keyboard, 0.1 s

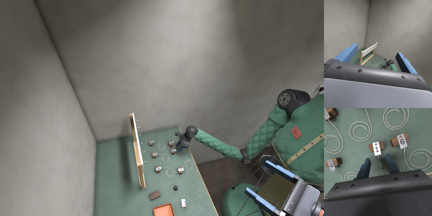R 134 1146 778, -42 91 -6, -15 0 99, 44. L 288 481 223, -66 12 74, 74 -4 67, 110. Camera 1203, 0 68 74, 100 0 0

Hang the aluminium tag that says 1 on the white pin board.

R> a3 f6
